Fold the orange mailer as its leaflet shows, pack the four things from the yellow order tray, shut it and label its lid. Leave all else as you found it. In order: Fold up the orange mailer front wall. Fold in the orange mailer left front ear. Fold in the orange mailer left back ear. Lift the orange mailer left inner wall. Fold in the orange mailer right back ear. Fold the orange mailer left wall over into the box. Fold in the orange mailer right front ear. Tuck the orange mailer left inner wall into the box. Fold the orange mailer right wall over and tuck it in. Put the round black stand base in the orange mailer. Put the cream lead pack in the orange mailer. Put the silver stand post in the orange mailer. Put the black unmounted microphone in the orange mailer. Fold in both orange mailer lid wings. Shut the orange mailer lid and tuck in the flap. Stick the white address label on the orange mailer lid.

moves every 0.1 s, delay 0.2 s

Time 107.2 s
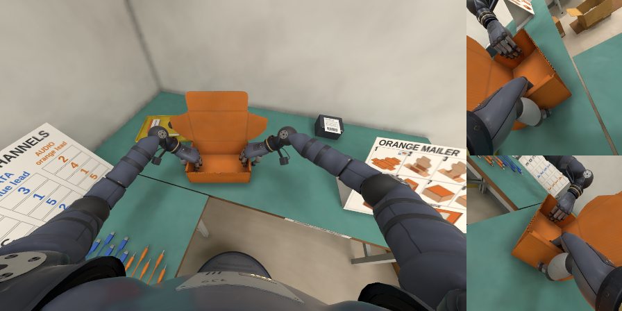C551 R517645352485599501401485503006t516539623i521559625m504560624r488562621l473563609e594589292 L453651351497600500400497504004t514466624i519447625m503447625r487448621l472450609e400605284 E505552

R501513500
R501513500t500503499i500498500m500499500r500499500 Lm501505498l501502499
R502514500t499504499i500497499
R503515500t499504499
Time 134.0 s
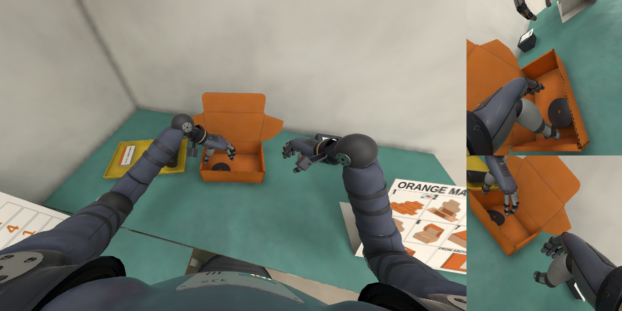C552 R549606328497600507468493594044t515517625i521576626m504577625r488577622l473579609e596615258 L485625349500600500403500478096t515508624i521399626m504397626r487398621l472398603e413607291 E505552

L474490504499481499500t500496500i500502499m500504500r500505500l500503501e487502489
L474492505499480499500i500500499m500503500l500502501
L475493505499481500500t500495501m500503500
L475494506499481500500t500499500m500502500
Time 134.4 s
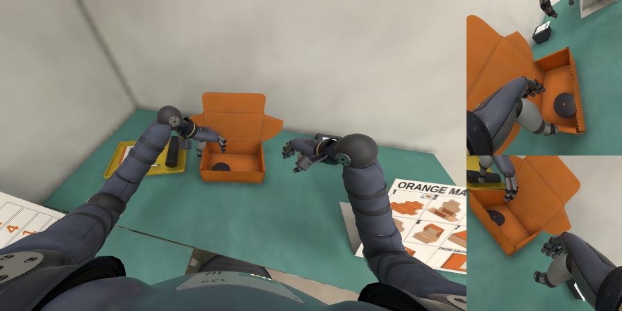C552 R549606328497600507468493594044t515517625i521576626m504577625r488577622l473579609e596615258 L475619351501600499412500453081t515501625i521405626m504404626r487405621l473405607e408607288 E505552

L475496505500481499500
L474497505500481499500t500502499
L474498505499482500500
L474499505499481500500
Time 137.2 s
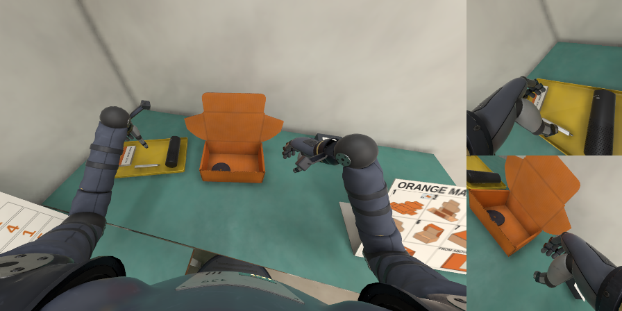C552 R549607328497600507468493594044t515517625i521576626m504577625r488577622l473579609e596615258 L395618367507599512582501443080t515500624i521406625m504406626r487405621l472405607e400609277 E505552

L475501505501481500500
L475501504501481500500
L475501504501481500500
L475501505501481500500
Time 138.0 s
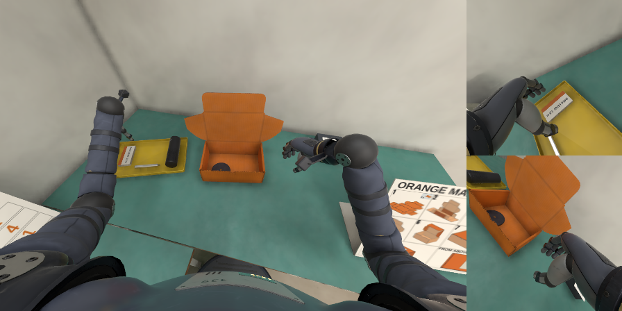C552 R549607328497600507468493594044t515517625i521576626m504577625r488577622l473579609e596615258 L373620372500599517600501498080t515500624i521406625m504406626r487405621l472405607e404603289 E505552

L486500502501489500500
hold
L500500500500500501500
hold
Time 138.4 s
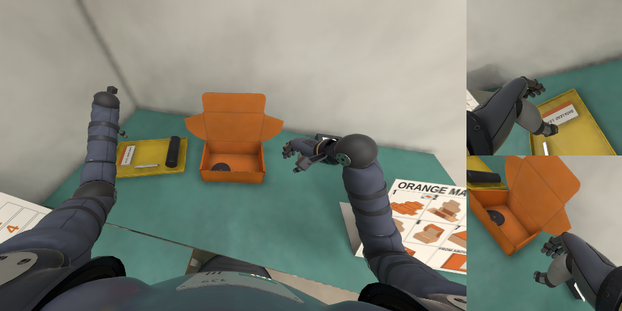C552 R549607328497600507468493594044t515517625i521576626m504577625r488577622l473579609e596615258 L366620373498598517599499515080t515500624i521406625m504406626r487405621l472405607e405599293 E505552

L500502500e497499499
L500516501e499503496
L499531501
L500538501
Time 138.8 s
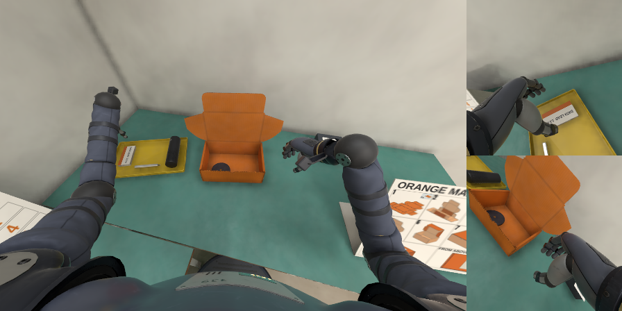C552 R549607328497600507468493594044t515517625i521576626m504577625r488577622l473579609e596615258 L366623373497598517599500515080t515500624i521406625m504406626r487405621l472405607e404600292 E505552

L500538501
L500538500
L500536500t500495500i500505500m500504500r500505500l500504501
L500530500m500505500l500504502
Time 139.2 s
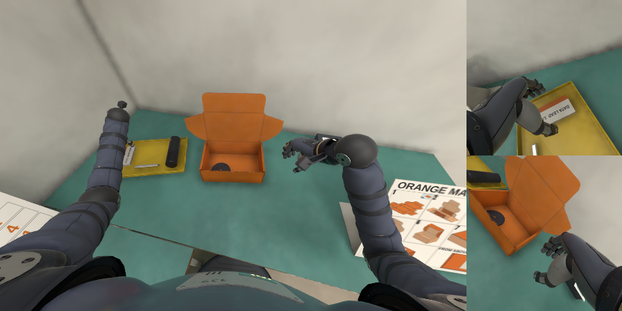C552 R549607328497600507468493594044t515517625i521576626m504577625r488577622l473579609e596615258 L366640374497598517599500515080t515500624i521406625m504406626r487405621l472405607e407604290 E505552

L500522500l500502501
L500511500t500493501i500503501r500502500l500501501
Lt500499500i500501500
hold
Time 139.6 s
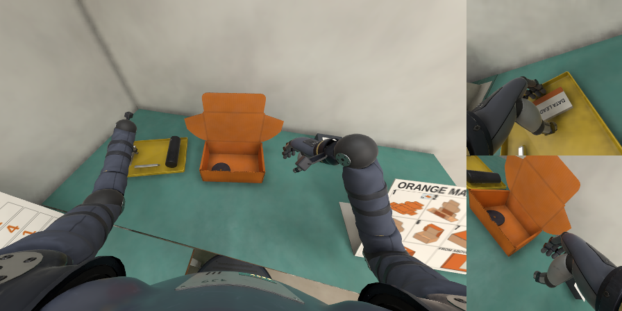C552 R549607328497600507468493594044t515517625i521576626m504577625r488577622l473579609e596615258 L366650374498598517599500515069t515495624i521411626m504410626r487410621l472408608e409605290 E505552

Lt500498500i500502500m500504500r500504500l500505501
Lt500489500i500510500m500512500r500512500l500512501
Li500512500m500512500
Lt500495500i500502500m500501500r500504500l500503500
Lt501484498i500506499m500502499r500502500l500501499
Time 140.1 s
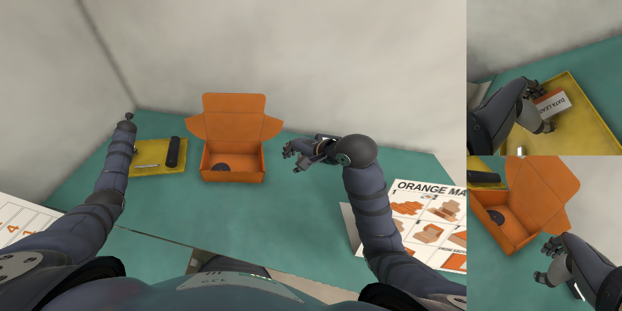C552 R549607328497600507468493594044t515517625i521576626m504577625r488577622l473579609e596615258 L366650374497598517599500515055t515488625i521418626m504418626r487418621l473418610e409605290 E505552

Lt502470493i499513498m500505498r500503500
Lt503464490i499519497m500509498r501505499
Lt502469492i499518497r501506499
L500499500t501470492i500520497m500511498l500503500
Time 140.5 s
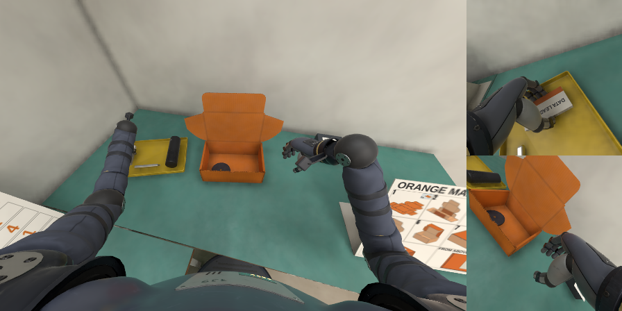C552 R549607328497600507468493594044t515517625i521576626m504577625r488577622l473579609e596615258 L366650374497598517599500515049t516483624i521419625m504419625r487420622l473421609e409605290 E505552

L500493500t500474494i500517498m500510498r500505500
L500485500t499478495i500514498m500508498r500504500
L500473500t499482497i500512499m500507499
L500464499t498485497i500510499m500506499
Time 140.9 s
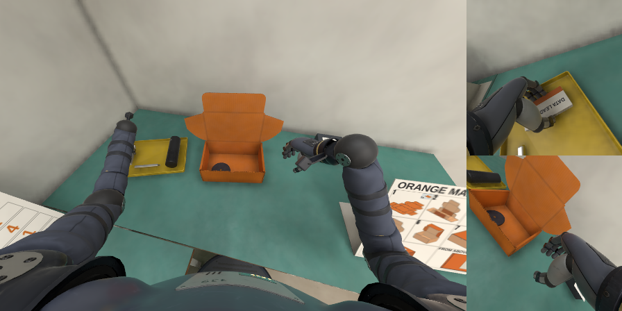C552 R549607328497600507468493594044t515517625i521576626m504577625r488577622l473579609e596615258 L366648374497598517599500515049t516483624i521420625m504420625r487420622l473423609e408605290 E505552

L500460499t498486498i500509499m500505499r501503500
L500460500t498487498m500504499e492489506
L500460500t499486498e491488507
L500463500t500483497
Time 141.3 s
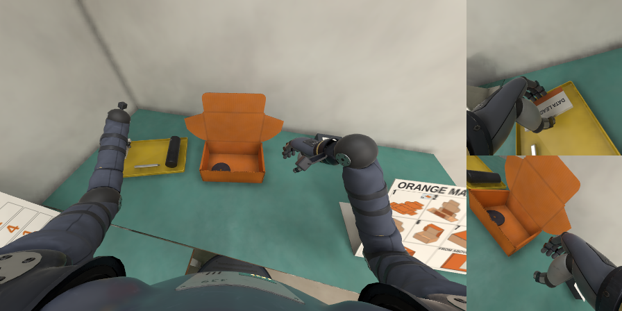C552 R549607328497600507468493594044t515517625i521576626m504577625r488577622l473579609e596615258 L366632374497598518599500515050t515485624i521420625m504420625r487421622l473424609e406602291 E505552

L501478500t501482497i500509499r500503499
L500492500m501505499
Lt501481497i500510499
hold
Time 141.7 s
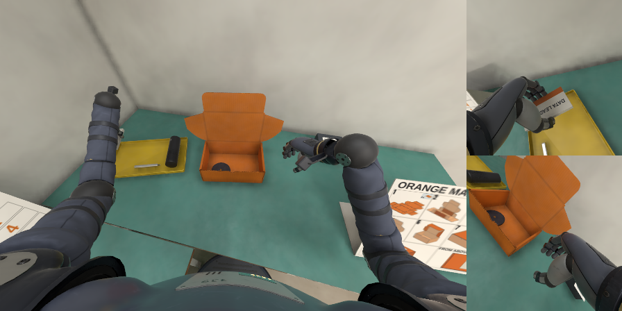C552 R549606328497600507468493594044t515517625i521576626m504577625r488577622l473579609e596615258 L366620374497598517599500515050t515485624i521420625m504420625r488420622l473424609e404599293 E505552

L504500499500501500500
L522499497500507500500
L541498494500514500500
L550497492500518500500
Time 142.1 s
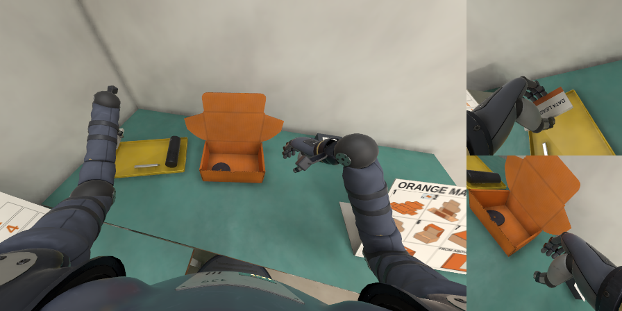C552 R549606328497600507468493594044t515517625i521576626m504577625r488577622l473579609e596615258 L368620373498598517599500513050t515485624i521420625m505420625r488420621l473424609e405600292 E505552

L551497491500518500500
L550497491499518499500e506513488
L551498492499518499500e506510490
L551498493500518500500e507510492
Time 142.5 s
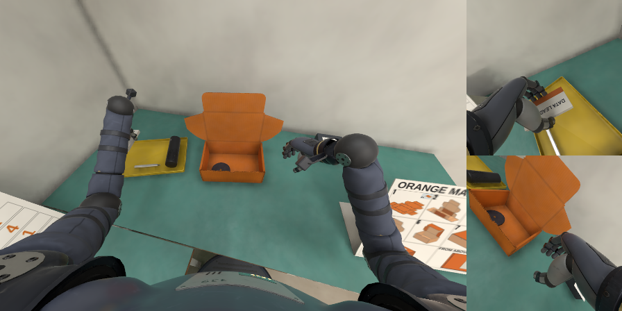C552 R549606328497600507468493594044t515517625i521576626m504577625r488577622l473579609e596615258 L389618370502598518599500487050t515485624i521420625m505420625r488420621l473424609e408608286 E505552

L550498492500518500500
L550497492499518499500
L550497492499517499500
L550498491500517499500
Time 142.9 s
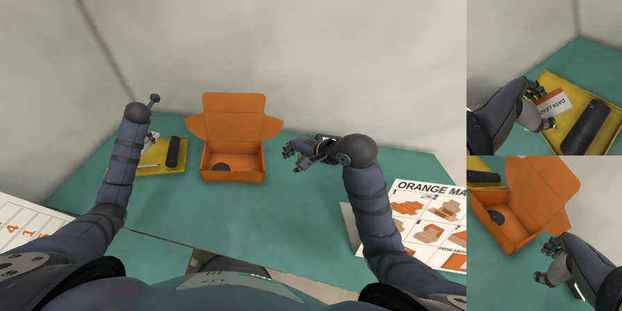C552 R549606328497600507468493594044t515517625i521576626m504577625r488577622l473579609e596615258 L412617366506598516592501461050t515485624i521420625m505420625r488420621l473424609e412612283 E505552

L550500491500518499500e510506497
L550500490500518500500e510504499
L550499490500518500500e512504500
L550500490500518499500e514504501
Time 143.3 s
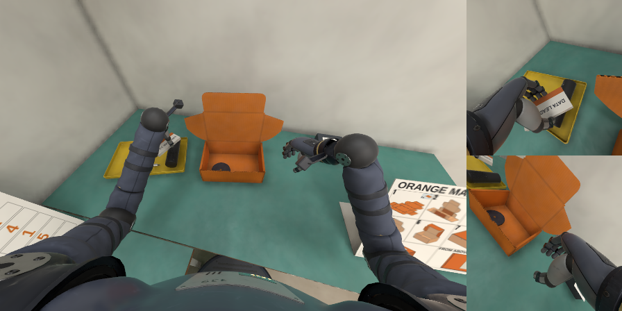C552 R549606328497600507468493594044t515517625i521576626m504577625r488577622l473579609e596615258 L434617362511598514578500438050t515485624i521420625m505420625r488420621l473424609e417615282 E505552

L550500491500517499500e515504502
L550500491500517500500e516503504
L550500491500518500500
L550502491499518499500
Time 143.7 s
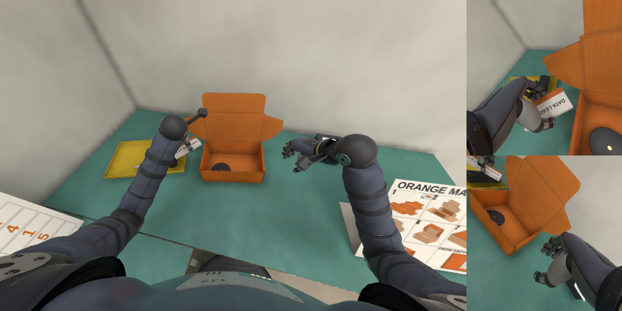C552 R549607328497600507468493594044t515517625i521576626m504577625r488577622l473579609e596615258 L457617358514598511559500419050t515485624i521420625m505420625r488420621l473424609e423617283 E505552

L550502493499518499500
L550502494500518500500e516498508
L550503495500517500500e508493513
L550504495500517499500e504488518
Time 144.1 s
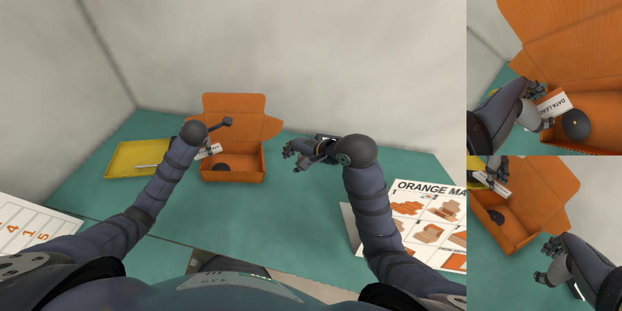C552 R549607328498600507468493594044t515517625i521576626m504577625r488577622l473579609e596615258 L479617354516599506535500406050t515485624i521420625m505420625r488420621l473424609e431617285 E505552

L550503495500518499500e505486519
L550503495500518499500e505483522
L547506495500516499500e503481523
L528519497500510499500t502481497m499505500e499491510
